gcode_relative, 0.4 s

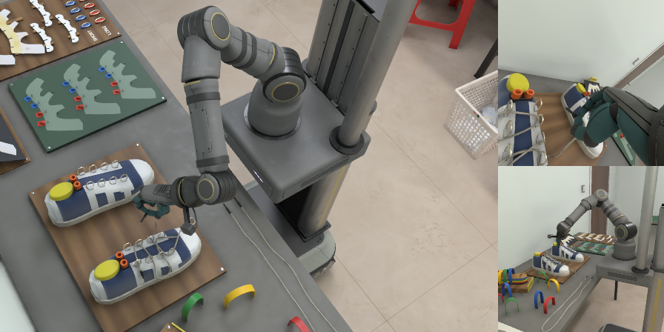R 474 98 972, 22 -11 -97, 53 -82 21, 0, tips 15 33 91, 16 46 91, 5 38 52. Base. Camera 720 670 2103, -37 -41 -83, -82 56 9

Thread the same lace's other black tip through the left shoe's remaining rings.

G91 G1 X23.4 Y22.4 Z-11.8 A-10.5 B3.3 C26.9 S0.0
